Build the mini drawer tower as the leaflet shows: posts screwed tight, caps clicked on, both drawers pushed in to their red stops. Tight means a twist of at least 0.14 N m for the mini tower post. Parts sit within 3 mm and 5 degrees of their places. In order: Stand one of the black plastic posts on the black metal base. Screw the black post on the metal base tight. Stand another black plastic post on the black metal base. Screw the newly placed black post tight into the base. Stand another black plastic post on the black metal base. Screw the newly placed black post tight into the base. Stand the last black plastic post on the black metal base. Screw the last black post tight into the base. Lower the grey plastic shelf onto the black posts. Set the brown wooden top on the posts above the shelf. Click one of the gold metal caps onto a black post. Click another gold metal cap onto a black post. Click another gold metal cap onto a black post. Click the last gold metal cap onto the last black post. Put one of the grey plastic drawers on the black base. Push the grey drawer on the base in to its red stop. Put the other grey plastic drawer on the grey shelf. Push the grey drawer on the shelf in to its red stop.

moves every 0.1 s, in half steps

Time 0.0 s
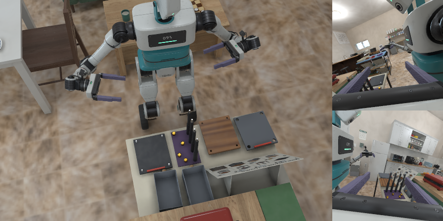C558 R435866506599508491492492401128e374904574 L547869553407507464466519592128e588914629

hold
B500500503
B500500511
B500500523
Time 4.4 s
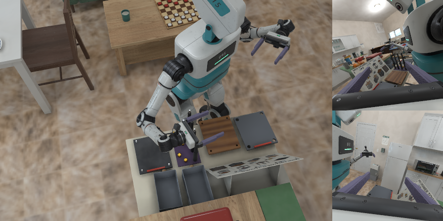C558 R546866454590508542543492410128e462904480 L620869551438507422424519562128e615914639

L499500499 B495501434
R500500500 B495500428
B494500425
R499500499500502500500 B494500423
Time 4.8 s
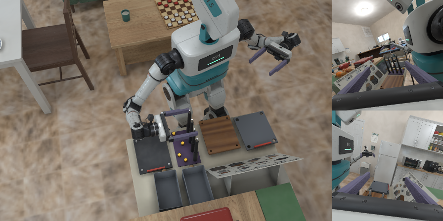C558 R519866457597508521522492403128e443904500 L612869536422507438440519578128e627914623

R500500500 L501500501500500500500 B494501423
R500500500500500500500 B494501424
L501500499 B494500427
L500500500500500500500 B494500431
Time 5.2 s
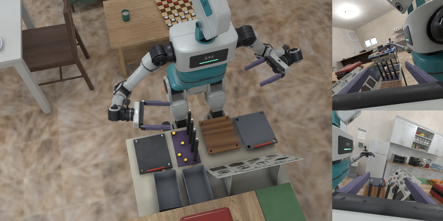C558 R492866467600508498498492400128e428904527 L600869522410507458460519590128e636914603

B495500438
R501500501 B496500446
R503500500 B496500454
B497501463
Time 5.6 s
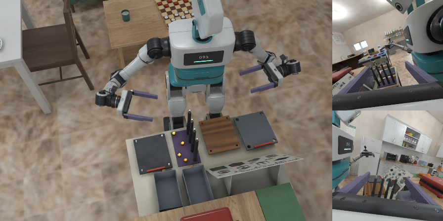C558 R475866477598508482482492402128e420904548 L591869514404507473475519595128e638914587

B498501474
B499500486
R503500497500498500500 L503500500
R501500499
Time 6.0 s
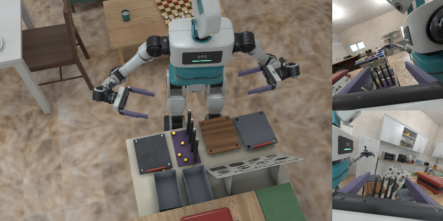C558 R471866480597508479479492403128e419904555 L589869513403507477478519596128e639914583

hold
hold
hold
R511504503493490507495
R528508507483480518484
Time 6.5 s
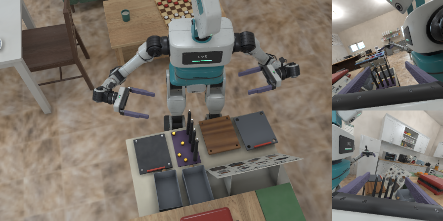C558 R472866480598508480481491402128e419903553 L589869513403507476478519596128e639914583

R545512511474466528500
R556516514465456536470
R564520515458446543500
R570522515453440550482e518446382
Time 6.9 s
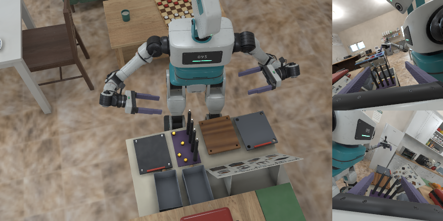C558 R485870483594534508521465409098e417894536 L589869513403507476478519596128e639914583

R569522514452438551500e541448375
R569524511452438551485e552442381
R566522508449438551500e542416397
R566520505449438551486e534392413
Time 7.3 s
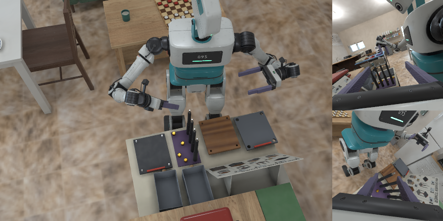C558 R500875485562573527574457448068e426879510 L589869513403507476478519596128e639914583

R565518503449438551500e548382419
R565518498449436551490e562374428
R561514496454442547500e570376443
R553510496460450539497e569390463
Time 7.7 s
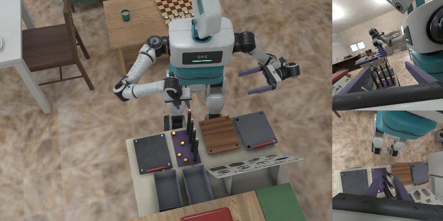C558 R512879485522596517598478497043e440852494 L589869513403507476478519596128e639914583

R540512496470462527500e551414481
R526518496482476516500e532446493
R514514498490488507500e514476498
hold
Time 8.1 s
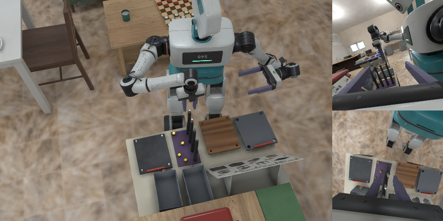C558 R519882484500600500597500525040e448839491 L589869513403507476478519596128e639914583

hold
R501518501501502499500e490498504
R501540501501502499495e487494506
R501558501501500499500e483496508
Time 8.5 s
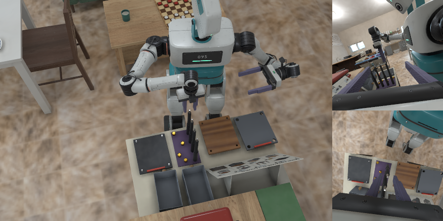C558 R520887485500600500597500524040e447838492 L589869513403507476478519596128e639914583

R499572501501500499492e486508505
R500578500e490524501
R500576500
R500560500
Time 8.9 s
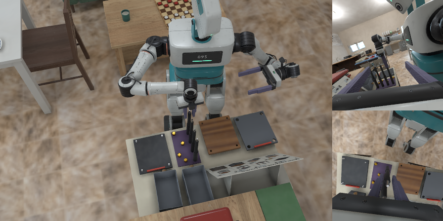C558 R520903485501600501597499524032e445843492 L589869513403507476478519596128e639914583

R500542500
R500522500
R500508500500500500497
hold
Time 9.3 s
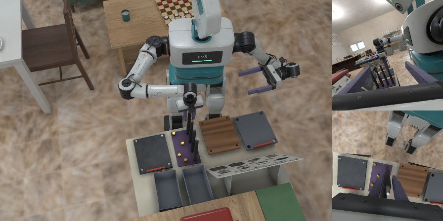C558 R519909485501600501597499524032e444846492 L589869513403507476478519596128e639914583

hold
hold
hold
hold
hold
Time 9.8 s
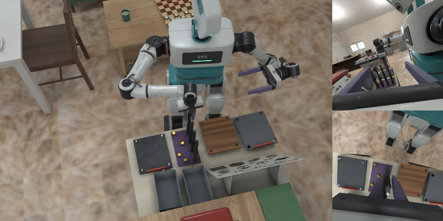C558 R520909485501600501597499524029e444846492 L589869513403507476478519596128e639914583

R500498500500500500471
hold
R500500500
hold
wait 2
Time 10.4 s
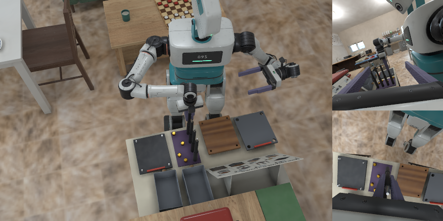C558 R519909485501600501597499524017e444846492 L589869513403507476478519596128e639914583

R500482500
R497464500500498500500
R485456498500494500500
R463458495500486500500
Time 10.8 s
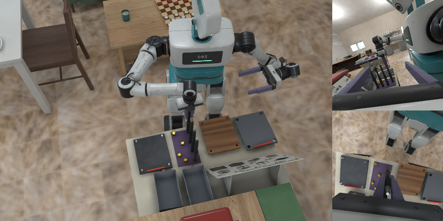C558 R518903485501600500597499526017e443843493 L589869513403507476478519596128e639914583

R431472492500476500500
R406486488500466500500
R392492487501460501500
R390492486501460501500
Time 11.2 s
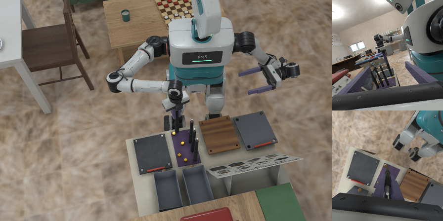C558 R499898482501600501588499548017e427844502 L589869513403507476478519596128e639914583

R403496488500466503500e435504559
R421502490499472501500
R451514493499480501500
R478526496
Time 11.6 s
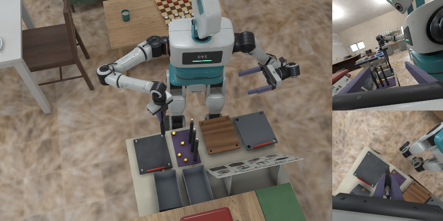C558 R482899480501600500575499566017e416846513 L589869513403507476478519596128e639914583

R493520498501498501500
hold
hold
R501506499
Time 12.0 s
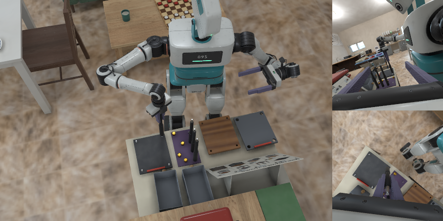C558 R481902480500600501575499567017e415847514 L589869513403507476478519596128e639914583

R501512499499500501500
R500516500
R500516500
R500516500
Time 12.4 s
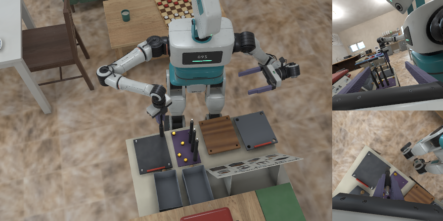C558 R481905480500600500575500567017e415848514 L589869513403507476478519596128e639914583

R500514500
R500508500
hold
hold
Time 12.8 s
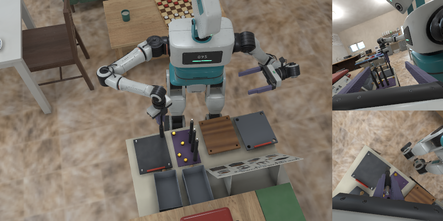C558 R481906480500600500575500567017e415849514 L589869513403507476478519596128e639914583

R500504500500546500500
R500504500500594500500
R499504499500610500500e496496504
R499504499500612500500
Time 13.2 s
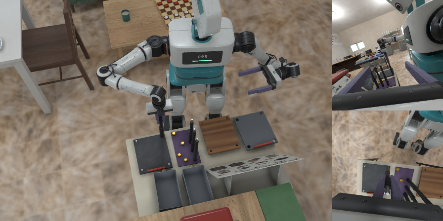C558 R481906480500600501600500507017e415849514 L589869513403507476478519596128e639914583

R499504499500614500500
R499504499500614500500
R499504499500612500500e494494505
R497504497500612500500 Le501502499
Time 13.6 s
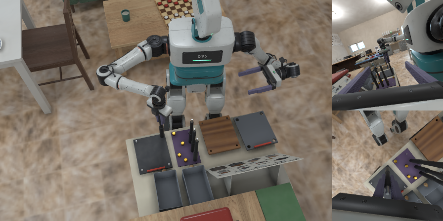C558 R482906480501600500571500430017e415848514 L589869513403507476478519596128e638913583

R496504498500612500500e498494504
R496504498500612500500
R496504498500614500500
R496504498500614500500
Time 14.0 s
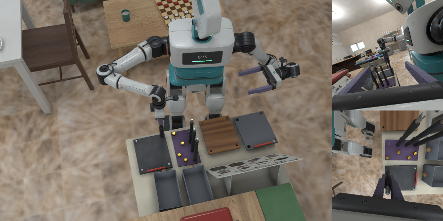C558 R482907479501600500495500400017e415847515 L589869513403507476478519596128e639914582

R496504498500612500500
R494504500500612500500
R496504501500614500500e500492503
R496504501500614500500
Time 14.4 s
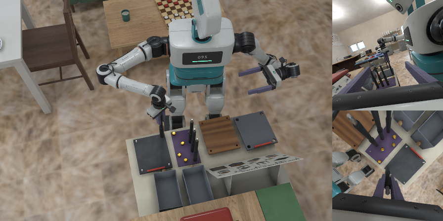C558 R481907479500600499421500438017e415846515 L589869513403507476478519596128e639914582

R496504501500612500500
R496504501500612500500
R496504501500612500500
R497504503500612500500e499494501
